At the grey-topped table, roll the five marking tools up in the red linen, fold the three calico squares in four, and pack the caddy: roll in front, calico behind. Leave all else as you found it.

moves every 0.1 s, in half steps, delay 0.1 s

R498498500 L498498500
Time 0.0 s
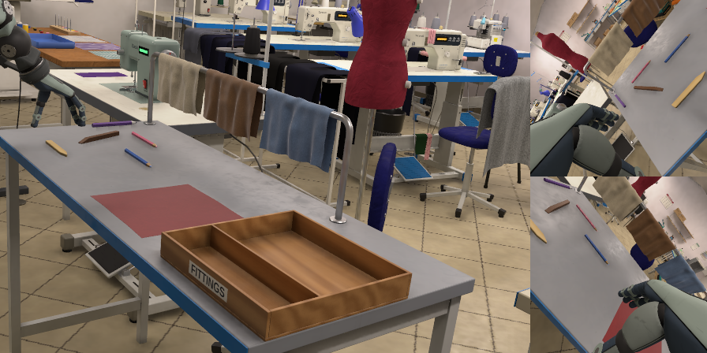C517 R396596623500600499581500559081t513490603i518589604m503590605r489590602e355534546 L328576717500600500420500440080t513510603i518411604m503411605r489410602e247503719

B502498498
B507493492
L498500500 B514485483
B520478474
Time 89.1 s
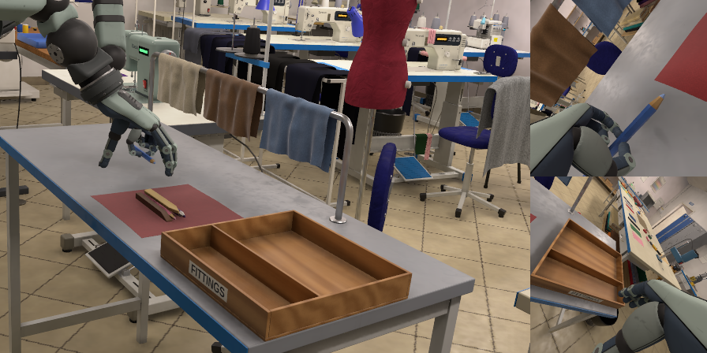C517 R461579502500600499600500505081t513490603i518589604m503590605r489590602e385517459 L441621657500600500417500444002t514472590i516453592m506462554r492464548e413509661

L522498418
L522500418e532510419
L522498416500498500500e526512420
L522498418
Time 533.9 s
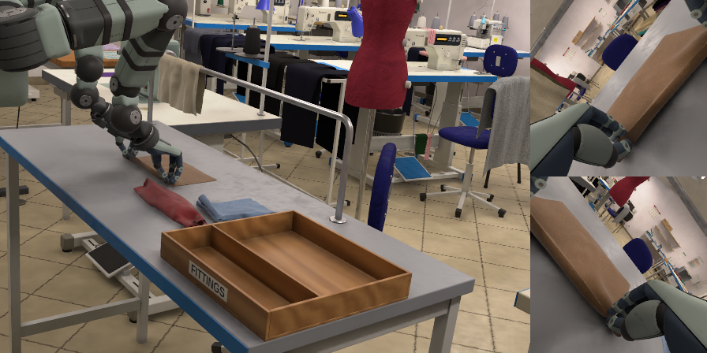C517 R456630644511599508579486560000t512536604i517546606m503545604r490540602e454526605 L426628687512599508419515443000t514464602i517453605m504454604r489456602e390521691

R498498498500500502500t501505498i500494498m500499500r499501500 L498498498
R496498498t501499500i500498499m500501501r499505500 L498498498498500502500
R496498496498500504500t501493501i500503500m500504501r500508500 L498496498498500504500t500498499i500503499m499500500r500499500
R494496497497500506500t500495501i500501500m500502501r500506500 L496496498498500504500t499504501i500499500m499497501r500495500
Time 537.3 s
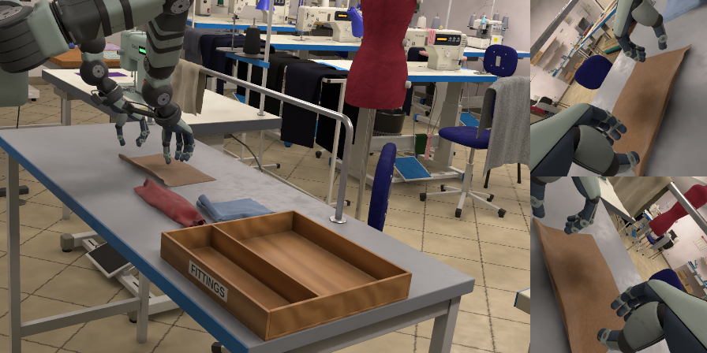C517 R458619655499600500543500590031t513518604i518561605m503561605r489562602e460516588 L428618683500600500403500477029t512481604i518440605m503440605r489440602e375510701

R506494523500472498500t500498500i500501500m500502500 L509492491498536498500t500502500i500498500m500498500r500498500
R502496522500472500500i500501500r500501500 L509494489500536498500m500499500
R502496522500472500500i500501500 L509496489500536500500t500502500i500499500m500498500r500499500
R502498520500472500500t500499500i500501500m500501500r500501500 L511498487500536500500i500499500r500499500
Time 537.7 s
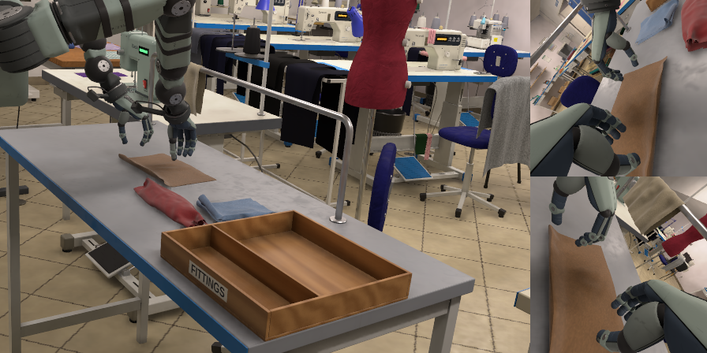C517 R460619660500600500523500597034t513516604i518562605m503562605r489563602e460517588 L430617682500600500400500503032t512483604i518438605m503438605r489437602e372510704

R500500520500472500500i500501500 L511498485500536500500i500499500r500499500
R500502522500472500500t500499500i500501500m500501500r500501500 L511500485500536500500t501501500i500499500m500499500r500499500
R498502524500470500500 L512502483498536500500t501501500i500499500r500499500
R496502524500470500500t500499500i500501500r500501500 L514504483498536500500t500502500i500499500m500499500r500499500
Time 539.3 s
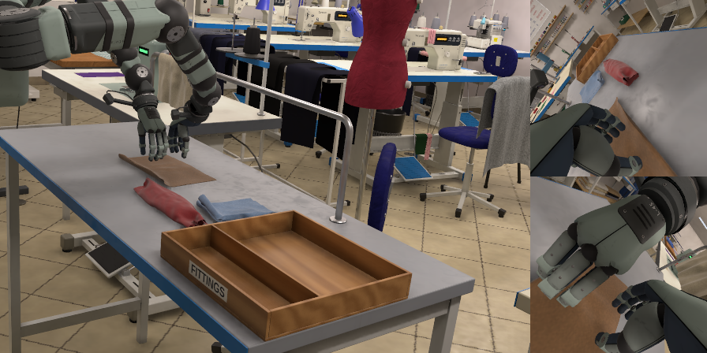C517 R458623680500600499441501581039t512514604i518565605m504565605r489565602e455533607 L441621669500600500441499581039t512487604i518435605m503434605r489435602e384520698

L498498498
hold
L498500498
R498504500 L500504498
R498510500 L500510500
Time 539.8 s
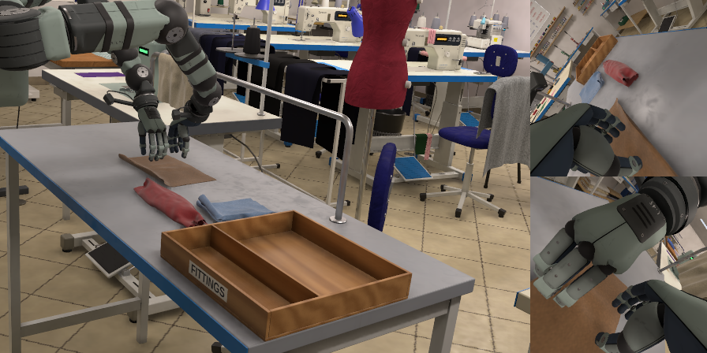C517 R458623680500600499441501581039t512514604i518565605m504565605r489565602e455533607 L441621669500600500441499581039t512487604i518435605m503434605r489435602e384520698

R496518500 L502518500e503524506
R498522500 L502522500
R498522500 L500520500
R498518500 L500516500
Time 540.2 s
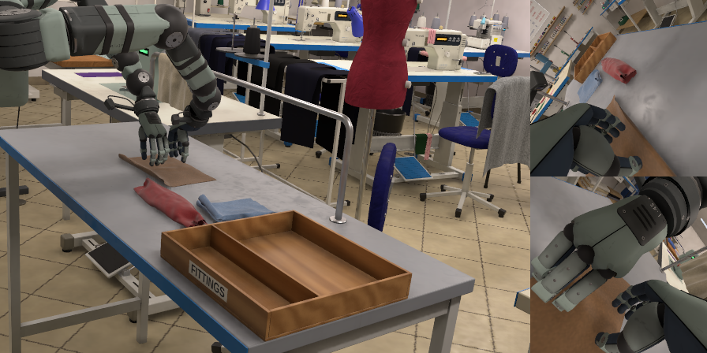C517 R458628681500600499441501581039t512514604i518565605m504565605r489565602e454537608 L442625669499600500441499581039t512487604i518435605m503434605r489435602e385524699

R498510498 L500512500500500500500
R498508498 L500508500
L500504498
hold
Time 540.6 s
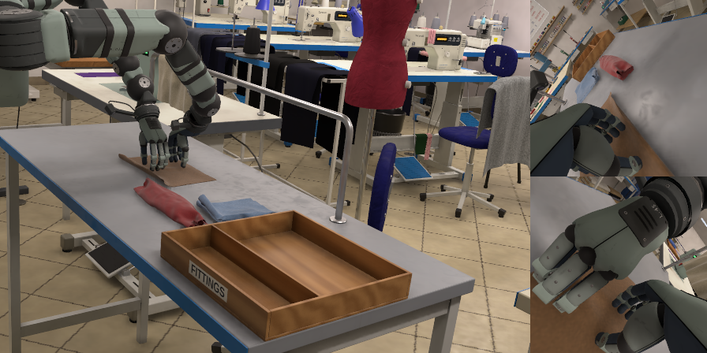C517 R458630681500600499441501581039t512514604i518565605m504565605r489565602e454539609 L442628670499600500441499581039t512487604i518435605m503434605r489435602e386526699

R498498498
hold
hold
R498502498 L498502500
R498506498 L498506500
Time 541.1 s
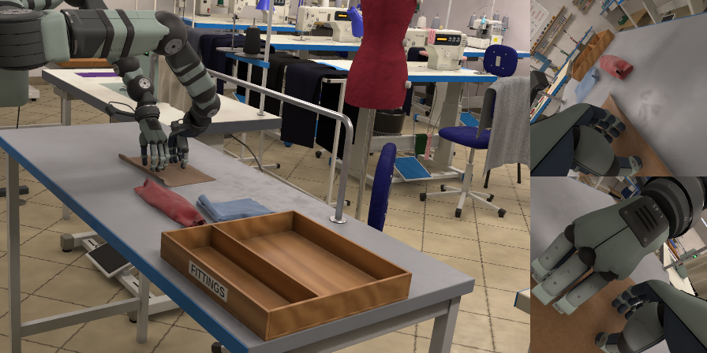C517 R458631681500600499441501581039t512514604i518565605m504565605r489565602e454539609 L442628670499600500441499581039t512487604i518435605m503434605r489435602e386526699

R498508498 L498510498
R498508498 L498510498
R498508498m499500500 L498510500i500499500
hold
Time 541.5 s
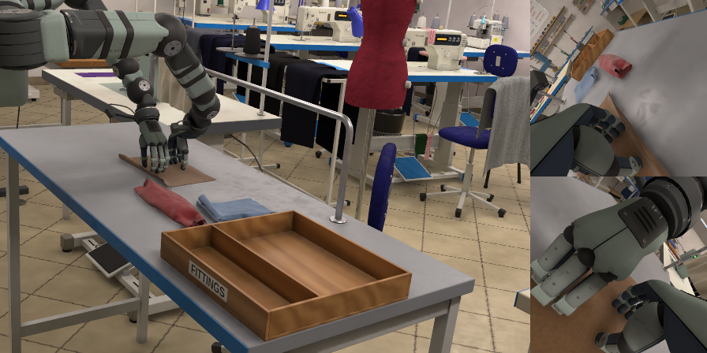C517 R458631681500600500441500581039t512513604i518565605m504565605r489565602e454540609 L442630669500600500441500581039t512487604i518436605m503435605r489435602e386528699

L496508500
Ri500501500 Lt500499500
Rt501500500m500501500 Li500498500
Ri499502500m500501501
hold
Rm500501501 Li500498500
hold
Rm500502501
R498508496500500500500 Lt501499501m501499501
Rt500502500i501500500m500500501r500498500 L498506500t501498500i500501500r500502500
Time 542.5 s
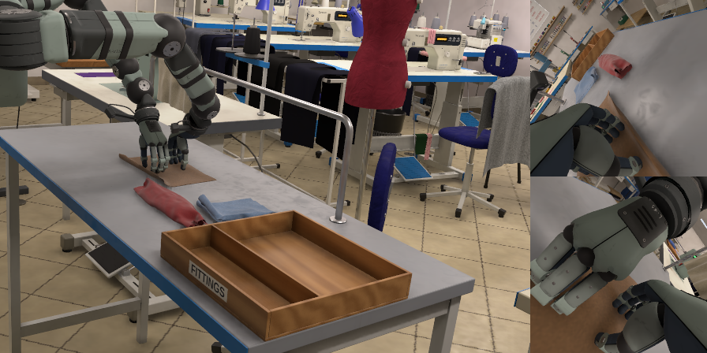C517 R458631681500600500441500581039t513513604i517565605m503565605r489565602e454540609 L442630669500600500441500581039t512487604i518435605m503435605r489435602e386528699

Rt500508500i500496500m500498500r500495500 Lt501492499i500504500m500502500r500505500
Rt501513498i500493499m500496499 Lt501487498i500508499m500504499
R498506498t501515498i500492499m500496499r500496500 Lt501486497i500508499m500504499r500504500
Ri500493499m500496500r500496500 L496506500t500489498i500507499m500504500r500503500
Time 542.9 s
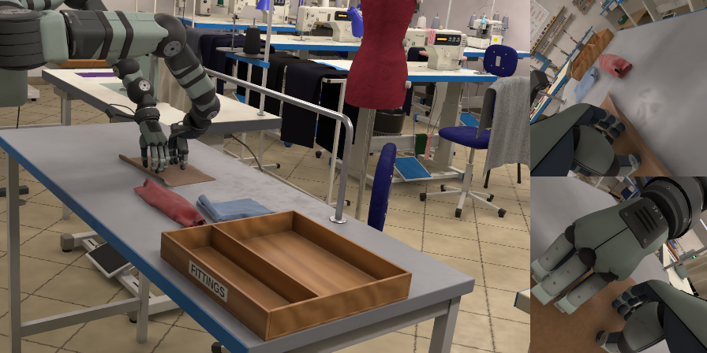C517 R458631681500600500441500581029t513520604i517561605m503562605r489561602e454540609 L443630669500600500441500581028t513479603i518439605m504437604r489439602e386528699

R498506498t500504499i500497500m500497500r500496500 L496506500t500496499i500504500m500503500r500504500
Rt500499500r500495500 Lt499501501i500501501r500504500
Rt499497501m500498501r500496500 L496508500t500504502m500501501r500504500
R498506496t499496502m500499501
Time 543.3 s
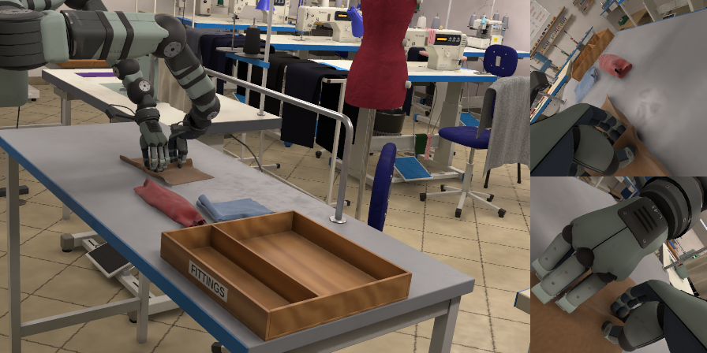C517 R458632681500600500441500581019t513527603i517557604m503559604r489556602e454540609 L443630669500600500441500581018t513473603i517443605m504441604r489443602e386528699

R498508496i500500501 Lt500503501m500501501r500503500
Rt500497501i500501501 L494508501r500501500
Rt500495501i500502501m500502501r500503500 Lt500505501i500497501m500499501r500498500
Rt500492501i500504501m500503501r500507500 L496508502t500507501i500495500m500497500r500493500
Ri500505500m500504500r500508500 Lt499508501m500496500r500492500
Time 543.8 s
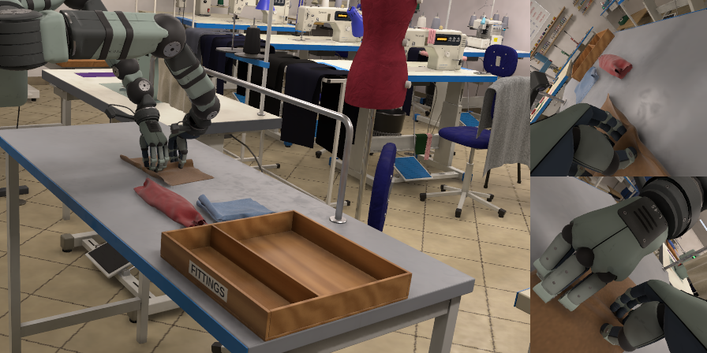C517 R458631681500600500441500581021t513524604i517557605m503558605r489557602e454540609 L443630669500600500441500581021t513476604i517443605m504442605r489444602e386528699

R498508496t499492500i500505500 Lt499508501i500495501
Rt499493500i501505500m500504500 Lt499508501i500496501m500496501
Rt500493501i501504501 Lt500508501i500496501
R498506496t500494501 Lt500507501m499498501
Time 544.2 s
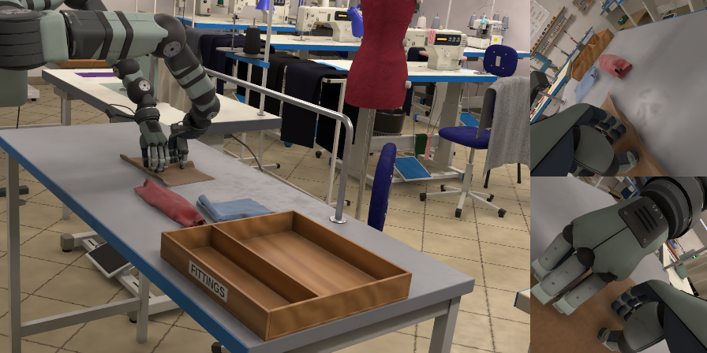C517 R458631681500600500441500581031t512518604i518561605m503562605r489562602e454540609 L443630669500600500441500581030t512481604i517439605m504438605r489438602e386528699

Rt500500501i500501500r500497500 Lt500505501i501498500m499500501r500501500
R498508496t501508499i500497499m500498500r500494500 L496506500
Rt501514498i499493499m500497500 Lt500502500m500499500r500502500
Rt501515497i499492499m500496500 L496508502t501493499i500504500m500501500r500505500
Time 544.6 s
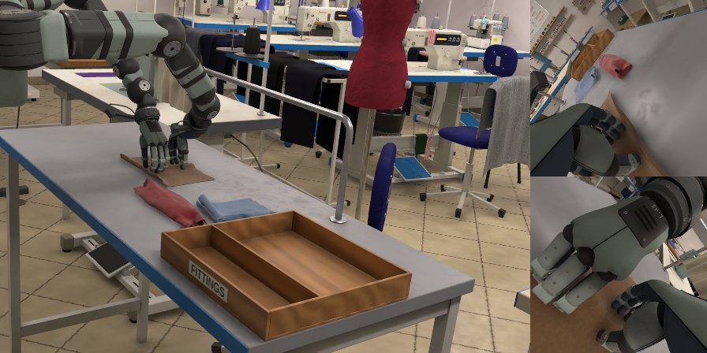C517 R458631681500600500441500581027t513521604i518559605m503561605r489558602e454540609 L443629669500600500441500581033t512484605i518438605m503439605r489439602e386528699

Rt501512497m500496499r500498500 Lt501487497i500507499m500503499r500505500
Rt500504499m500497500r500497500 Lt501484497i499509498m500504499
Lt501487497m500504499r500503500
Rt499495502i501501501m500500501r500501500 Lt500493499i500505499
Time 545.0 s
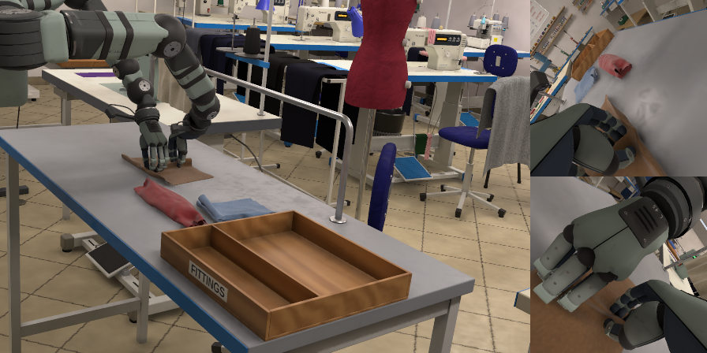C517 R458632681500600500441500581012t514531602i517554604m503557604r489555602e454540609 L443630669500600500441500581013t513470602i517446604m503442604r489444602e386528699

Rt499492502i501503501m500501501r500503500 Li500503500m500502500r500503500
R498508496t499491502i501504501r500504500 L496506500t500499500
Rt500492502i500504501 Lt500502501i500501501m500501501r500503500
Rt500493501i500504501m500501501 L496508500t500503501i500500501
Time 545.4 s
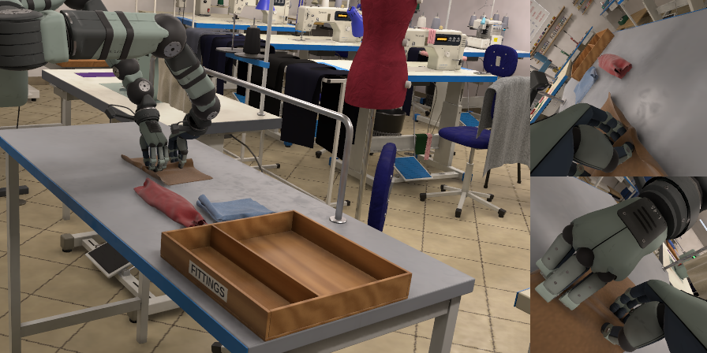C517 R458632681500600500441500581019t513525604i518556605m503557605r489558602e454540609 L443630669500600500441500581010t513469602i517448604m503445604r489447602e386528699

R498508496t500493501i500504501m500502501 Lt500504501r500502500
Rt500493501i500504501 Lt500503501r500502500
Rt500497501i500501501m500500501r500499500 Lt500503501
Rt500502500i500499500r500498500 Lt500504501i500497501m500499501r500498500
R498508496t501509498i500496499m500498499r500494500 Lt500506501i500495501m500498501r500495500
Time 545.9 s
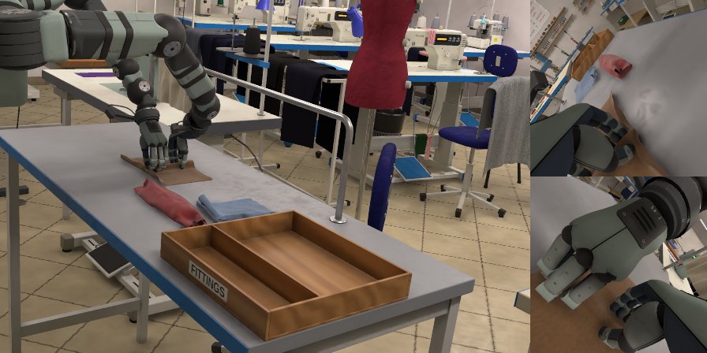C517 R458631681500600500441500581024t513521604i518557605m503557605r489558602e454540609 L443630669500600500441500581011t513471603i517448604m503445604r489449602e386528699

Rt501514497i500493498m500496499r500494500 L496508502t499507501r500494500
Rt501513497i500493498 Lt499506502i501496501m500499501r500497500
Li501496501
Rt500505498i500496499m500498500r500498500 Lt500502501i500499501m500501501r500501500
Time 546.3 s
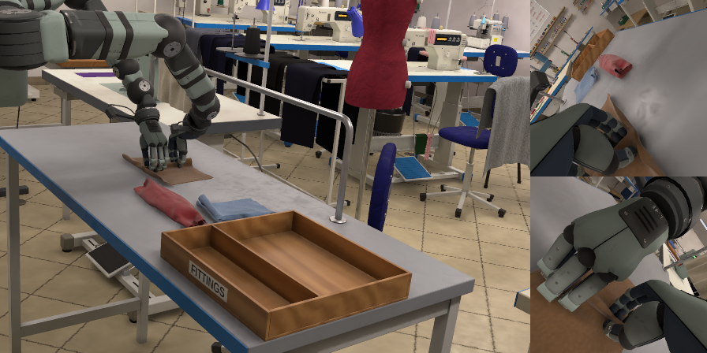C517 R458632681500600500441500581007t514533602i518551604m504553604r489552602e454541609 L443630669500600500441500581016t513474604i517446605m503445604r489444602e386528699

Rm500498500r500498500 L496508500t500498500i500501500r500505500
R498506498t500502500i500497500r500498500 Lt501492498i500505499m500502500r500506500
R498508498t500500501i500499501m500500501r500498500 L496506502t501488496i500507498m500503499
Rt500498502i500500501 Lt501490497i500505499
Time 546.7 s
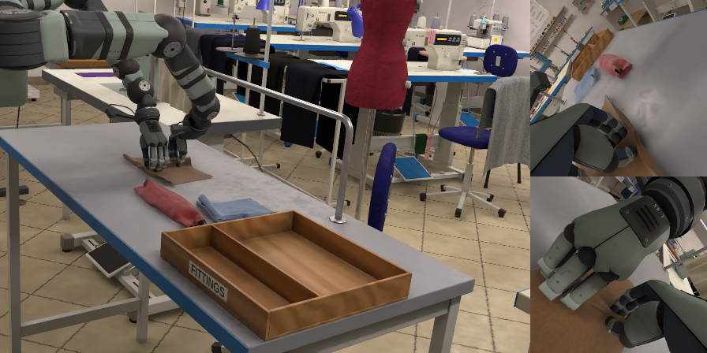C517 R457632681500600500441500581004t513534602i518549604m504551604r489550602e454541609 L443630669500600500441500581011t513471603i518448604m503446605r489449603e386528699

Rt500497501r500498500 L496506500t500496499i500502500m500501500r500502500
Rm500500501r500498500 L496506500t500502501i500500501m500499501
R500508496t499497501 L496508500t500503502i500499501
Rt499497501i500502501m500501501 Lt500504502r500501500
Lr500502500
Rt500497501 Lr500501500
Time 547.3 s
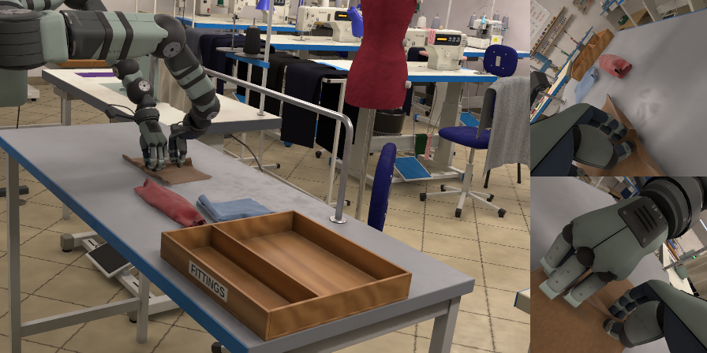C517 R458632681500600500441500581007t513531603i518549604m504551604r489547602e454541609 L443630669500600500441500581005t513467603i518451604m503448604r489452603e386528699

Rt500496501i500503501m500502501r500502500 Lt500505502i500498501r500499500
R498508496m500501501r500504500 Lm500500501r500497499
Rr500505500 L496508502t499506502r500496499
Rm500501501r500501500 Lt499504501i500499501m500501501r500498500
R498506496t500503500i500499500m499500500r500496500 L496508500t500499500i500501500r500503500
Rt500508498i500497499m500499500 Lt500494498i500503499m500501499r500505500
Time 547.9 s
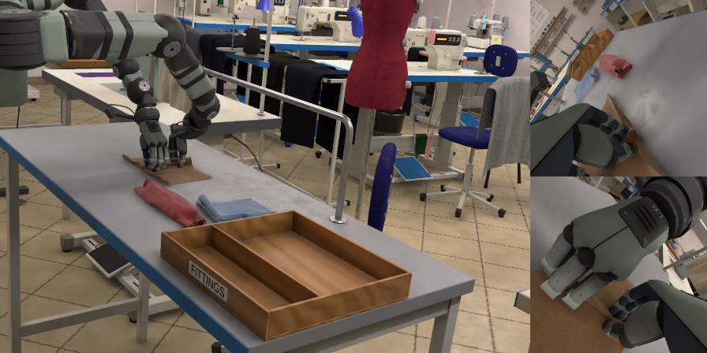C517 R458632681500600500441500581008t513530603i518550605m504551605r489551602e454540609 L443630669500600500441500581006t513469604i518451605m503449605r489448602e386528699

R498508496t501511496i500494498m500497499 L496508502i500503499
Rt501510496 L496506502t501491497i500504498m500501499
Rr500499500 Lt501490497i500505499m500502500
L496506500
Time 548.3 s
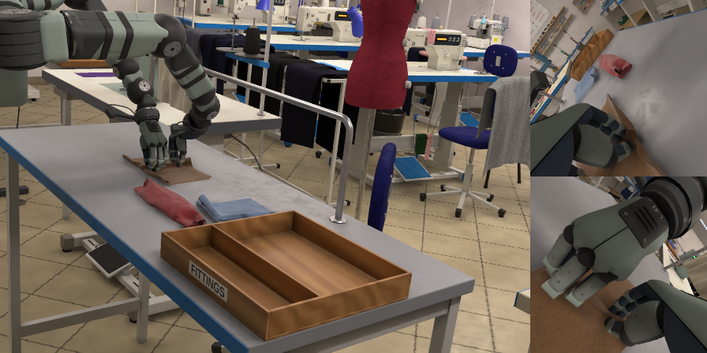C517 R458632681500600500441500581003t513534602i518548604m503550604r489547602e454540609 L442630670500600500441500581001t513465603i518453604m503451604r489453602e386528699

Lt501491497
L496508500t501490496i499506498m500502499r500502500
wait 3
R498508498 L498506500r501502500
hold
R498508496 L498508500
hold
Lm500502500
hold
hold
R498502496 L496502500
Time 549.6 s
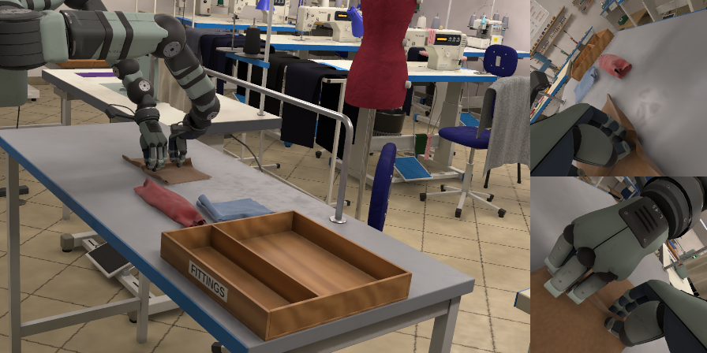C517 R458632681500600500441500581002t513534602i518548604m503549604r489546602e454541609 L443630669500600500441500581000t513466603i517453604m503452604r490455603e386528699

R498496496 L496496502
R498488496 L496488502
R498478496t501507498 L496476502
R498466498 L494466499
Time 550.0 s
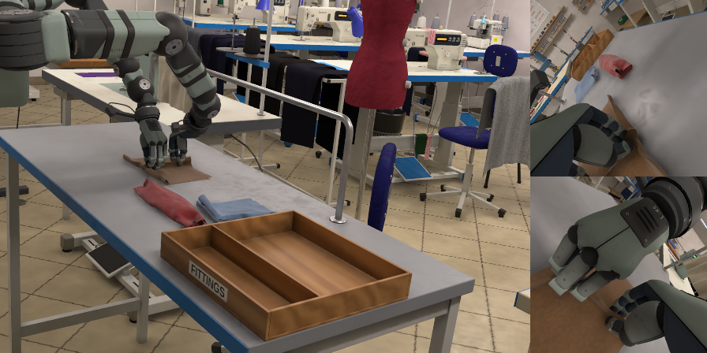C517 R458630680500600500441500581001t513535602i518548604m503549604r489546602e454538608 L442627670499600500441499581000t512465603i517453604m503452604r490455602e385525699

R496462498m500498500r500499500 L494462499502500500500
R496462500i499494499 L496462502
R496462500 L496464504502502502500
R496462502502500502500t501507497m500497499r500499500 L495464506504502504500
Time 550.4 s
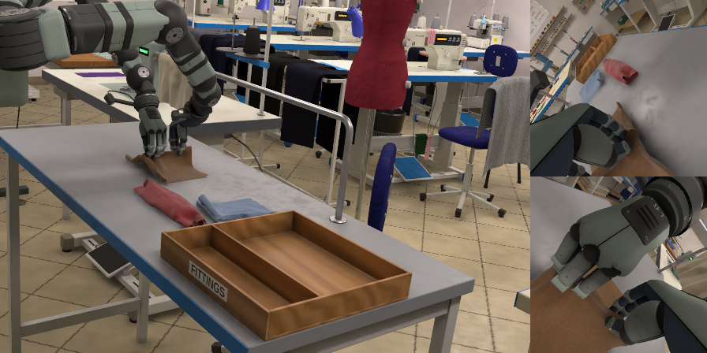C517 R458622681500600500441500581001t513535603i517548605m503549605r489546602e454532607 L441619671499600501441498581000t512465603i517453604m503452604r490455602e383519698

R496462504504500502500t501508497i500494498r500499500 L496462504504500504500
R494462501504500504500t501509497 L496462502504500502500
R494460501504500502500r500499500 L496462504504500502500
R494462503504500502500i500494498m500497499 L493462505504500502500
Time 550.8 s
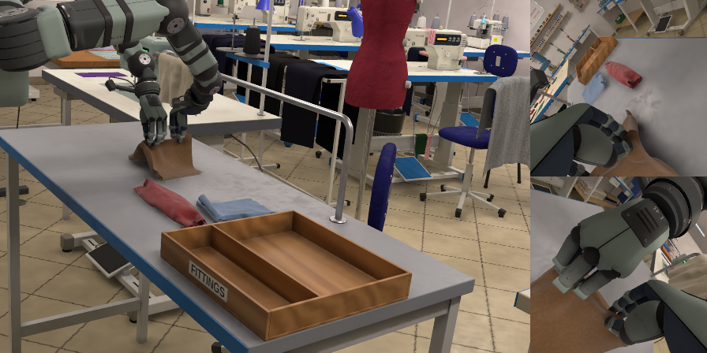C517 R457614681498600502441497581000t513535603i518548605m503548604r489545602e455527605 L441611672496600504441495581000t512465603i517453604m503452604r490455602e381512697

R493462505506500503500 L493462505506500503500
R491464507506500505500r500499500 L493464507508500505500
R491462507507500507500i499493497 L491464507507500507500
R491464507509500507500 L489466509509500507500
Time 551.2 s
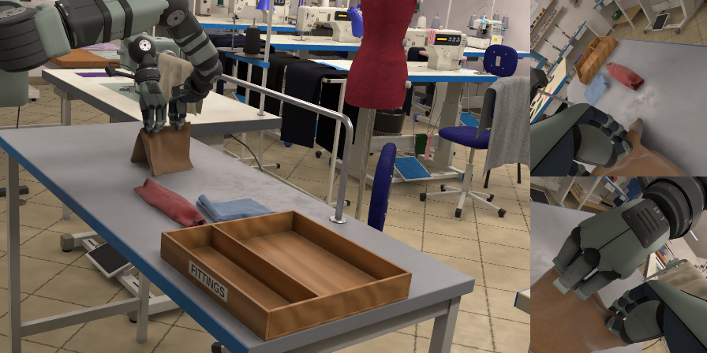C517 R455606684494600507441491581000t513535603i518548605m503548605r489544602e455523603 L439604674493599509441489580000t512465603i517453604m503452604r490455602e378505694

R491466509511500507500 L489468511509500507500
R489470509509500507500 L491470511509500507500
R491476507508500505500 L491476509509500507500
R493482507508500505500 L493482505508500505500
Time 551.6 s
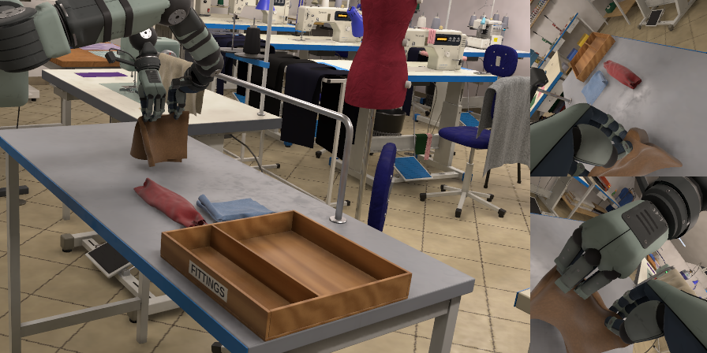C517 R454599686490599513442483580000t513535603i517548605m503548605r489543602e456522601 L437597676488598516442480579000t512465603i517453604m503452604r490455602e377499690

R494488503 L496488504504500502500
R496494500
R498496500
L498498500
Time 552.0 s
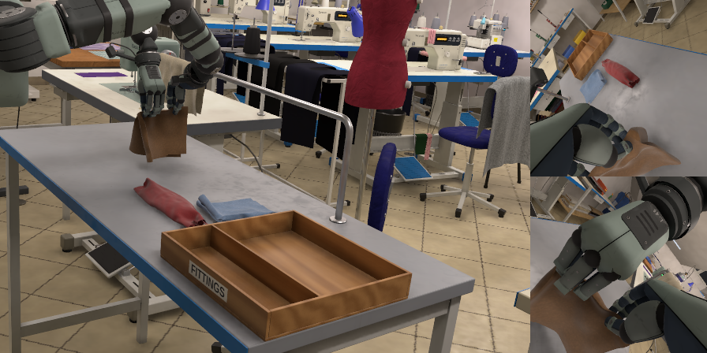C517 R453598687488598515442481579000t513535603i517548605m503548605r489543602e456522600 L437596677487598517442478579000t512465603i517453604m503452604r490455602e376498689

hold
hold
hold
hold
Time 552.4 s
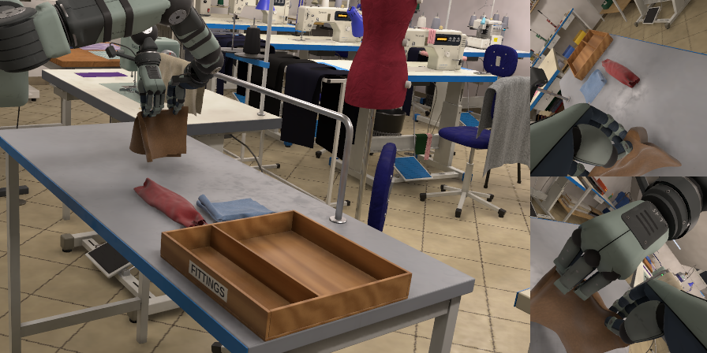C517 R453598687488598515442481579000t513535603i517548605m503548605r489543602e456522600 L437596677487598517442479579000t512465603i517453604m503452604r490455602e376498689

hold
hold
hold
hold
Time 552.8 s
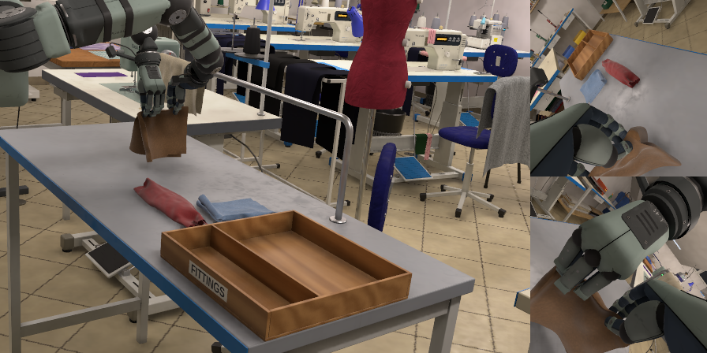C517 R453598687488598515442481579000t513535603i517548605m503548605r489543602e456522600 L437596677487598517442479579000t512465603i517453604m503452604r490455602e376498689

hold
hold
hold
R498502500504500502500 L496502498504500502500
R496506500508500505500 L496506498508500505500
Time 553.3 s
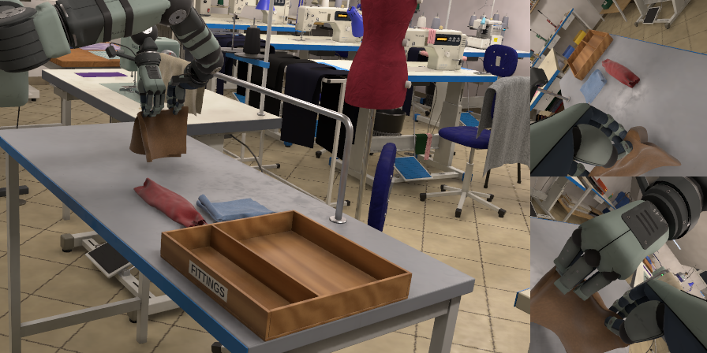C517 R453598687488598516442480579000t513535603i517548605m503548605r489543602e457523600 L437596677487598517442478579000t512465603i517453604m503452604r490455602e376498689

R498512500511500507500 L498512498511500507500
R498516498515500510500 L500516498513500507500
R501520494515500510500 L501520494513502509500
R505522490511500507500 L505520488511502509500
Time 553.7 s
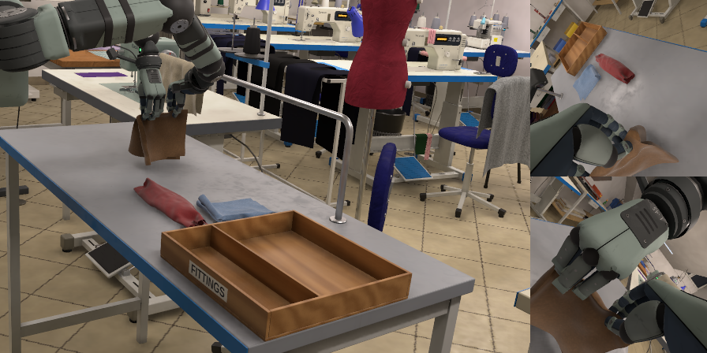C517 R453601687482595524444470577000t513535603i517548605m503548605r489543602e460529598 L437599677482595525444469577000t512465603i517453604m503452604r490455602e381498684

R510522485509500507500t501509497 L510520483509500507500
R512516479508500505500 L512518479
R514512475 L512514475504500500500
R515510473 L514510475502500500500
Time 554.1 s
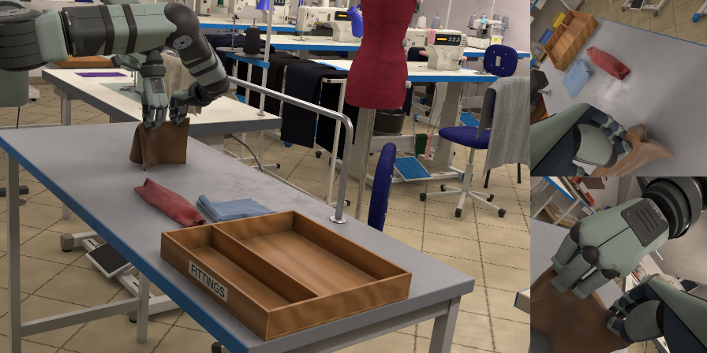C517 R455605684478593530445463575000t513536603i517549605m503548605r489543602e462534594 L439603674478593531446462575000t512465603i517453604m503452605r490455602e386501679

R515508473i500492497 L515506473
R517506473 L517506473
R517506473 L517506473
R517506473 L517506473
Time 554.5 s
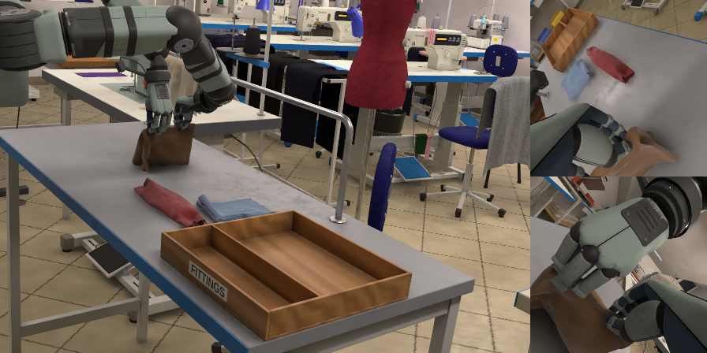C517 R459607679478593530445463575000t513536603i518549605m503548605r489543602e464535590 L443605668478592531446462575000t512465603i517453604m503452605r490455602e389504676

R515506473 L514508475
R514508475 L514508475
R514510477 L514510477
R514514477 L512514479
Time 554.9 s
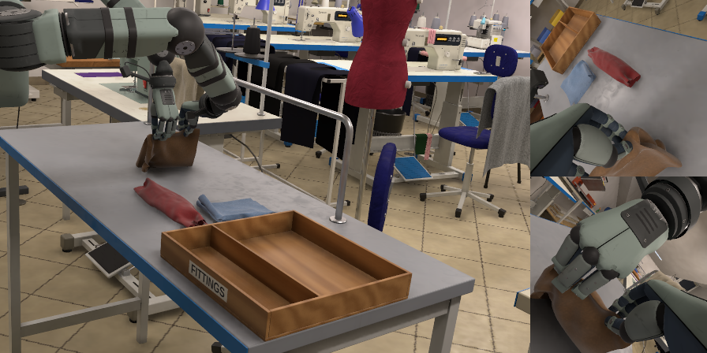C517 R463609673478593530445463575000t514536603i518549605m503548605r489543602e465536587 L447607663478592531446462575000t512465603i517453604m503452605r490455602e393507672

R512518479498500500500 L512518479498500498500
R512520481 L512518479
R510520481498500498500 L510520481
R510520481 L510520483498500498500
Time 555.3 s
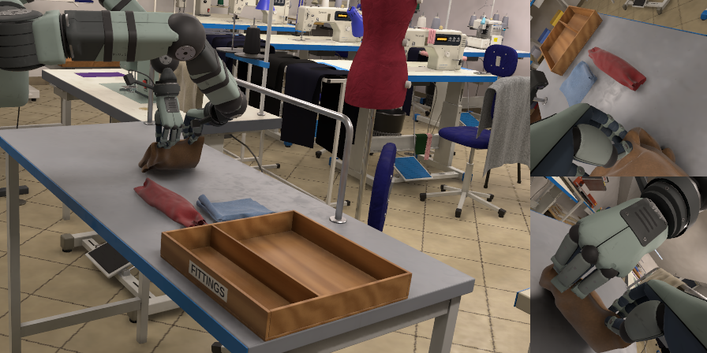C517 R466613669478593529445463575000t514536603i518549605m503548605r489543602e466538585 L451611658478593531446462575000t512465603i517453604m503452605r490455602e396511670

R510520483 L510522481
R510522483498500498500 L510520483
R510522481 L510522483498500500500
R510520481 L510520483
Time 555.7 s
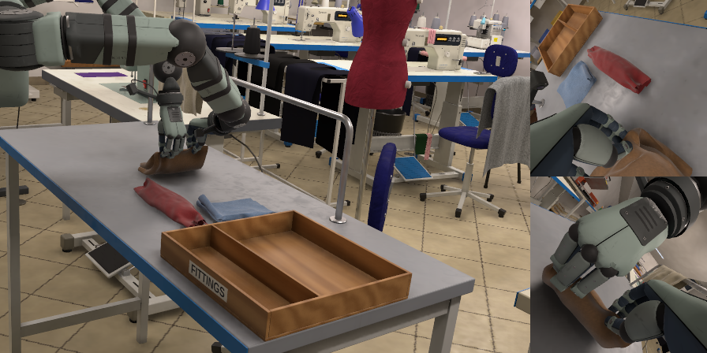C517 R469618665480594529445465576000t514536603i518549605m503548605r489543602e466541584 L453616654479593530445463575000t512465603i517453604m503452605r490455602e399516668

R512520483498500500500 L510520481498500498500e512534505
R512520483498500498500 L510522481e511536507
R508522483496500498500 L510522485496500496500e510532505
R508522483494500495500 L508522485494500495500e510530499
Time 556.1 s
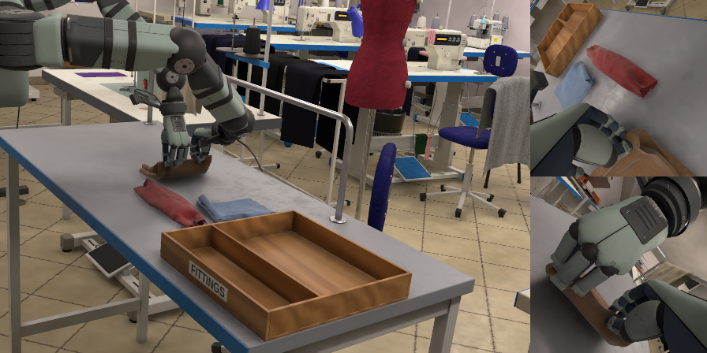C517 R472623661480594528445466576000t514536603i518549605m503548605r489543602e466544583 L456621650480594528445465576000t512465603i517453604m503452605r490455602e401522669

R508520485494500495500 L508518485494500495500e508528501
R505516488496500496500 L505516488496498496500
R503512490496500498500 L503514490496498496500
R503510492496500498500 L503512492496500498500
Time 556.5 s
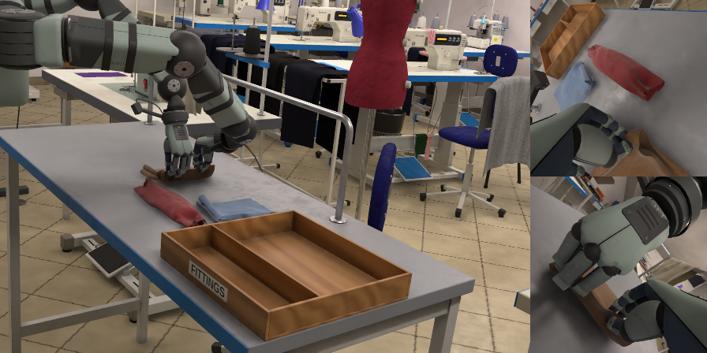C517 R474627657483595524444470577000t514536603i518549605m503548605r489543602e466546583 L458625647482595525444469577000t512465603i517453604m503452605r490455602e402526669

R503508494496500498500 L503508494
R500506496 L500506496498500498500
hold
hold
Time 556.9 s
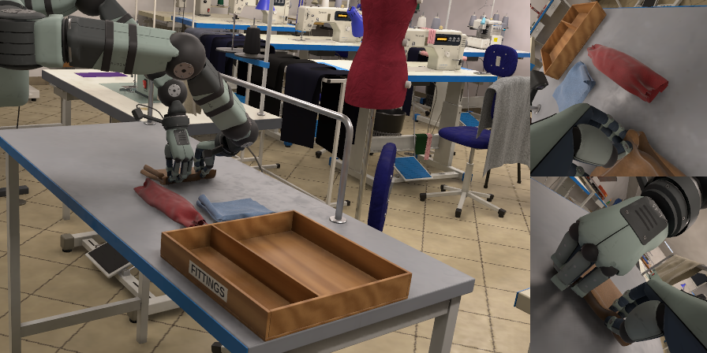C517 R475629656484596522443472578000t514536603i518549605m503548605r489543602e466546584 L459627646483596523443471577000t512465603i517453604m503452604r490455602e402528669

L496498500
hold
hold
hold
hold
L496498502
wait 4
R498498498498500498500 L498498500498500500500
R498498498496500496500 L498498498496500498500
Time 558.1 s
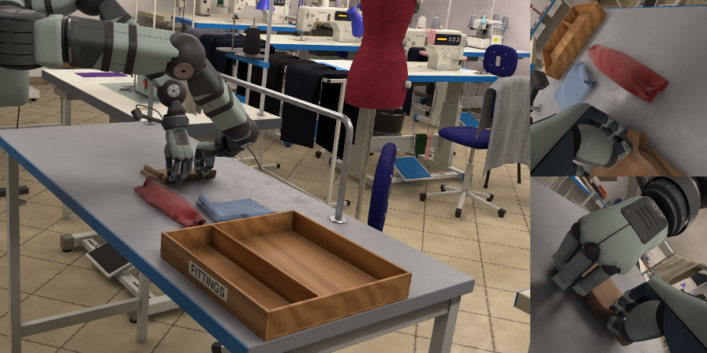C517 R475629656484596522443473578000t514536603i518549605m503548605r489544602e466546584 L459627646484596523443472577000t512465603i517453604m503452604r490455602e402528670

R498496498494500495500t500505498i499494498m501498499r500501500 L500496498492500495500t501493498i500504499m500501500r500499500
R498494498493500493500t499498500i499498499m501500500r500505500 L500496496492500495500t501501500i500499500m500499500r500496500
R498494498491500493500t499491501i500504500m500504500r500508500 L500496496491500493500t500508502i501494501m500496501r500492500
R498494496491500493500t499493501i500502500m500502500r500506500 L500496496491500493500t500506502i501497501m500498501r500495500
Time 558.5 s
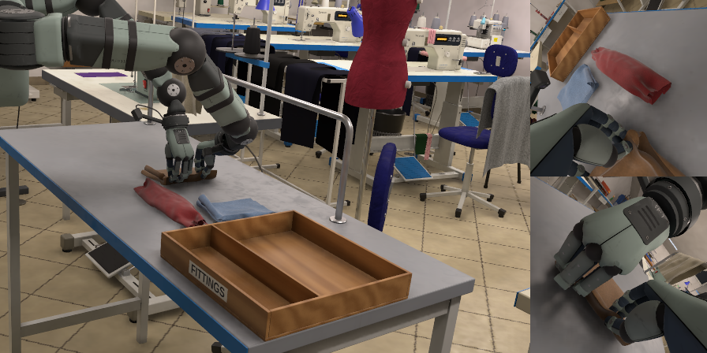C517 R476629655488598518442479579001t513535603i517548605m504549605r489546602e466542585 L460627645486597518443477579002t513466603i517453605m503451605r490453602e401528672

R501492494489500493500t499490502i500506501m500505501r500507500 L502492496489500493500t500509501i501494501m500496501r500494500
R503488494487500491500t500496501i500502501m500502501r500503500e497478508 L503490494487500491500t500503500i500499500m500499500r500499500
R501484494487500491500t500494500i500505500m500505500r500505500 L501486494487500491500t500505500i500496500m500496500r500496500
R498480496487500491500t500499500i500501500m500501500r500501500 L500480496487500491500t500500499i499500500m500500499r500500499
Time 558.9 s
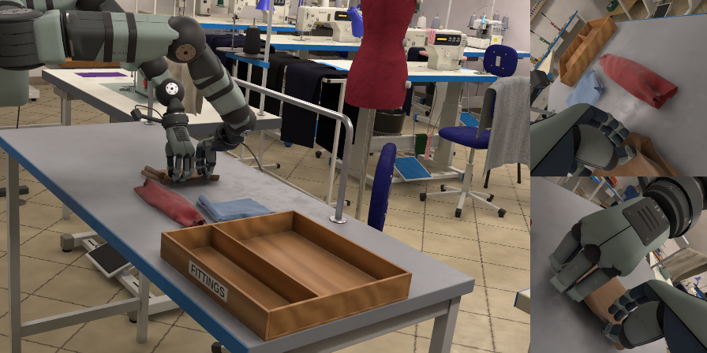C517 R477628654493599509442489580015t512526605i518553606m504553606r489553602e465536587 L461625644492599510442488580013t513474605i518448605m503448605r490448602e400529677

R496476500489500491500t500496500i500504500m500504500r500504500 L498476500489500491500t500503500i500497500m500497500r500496500
R494476501493500493500t500499500i500501500m500501500r500501500 L496476504493500493500t500501500i500499500m500499500r500499500
R494476503494500495500t500496500i500504500m500504500r500504500 L494476503494500495500t500504500i500496500m500496500r500495500
R496478504494500495500 L496478502494500495500t500504500i500496500m500496500r500496500
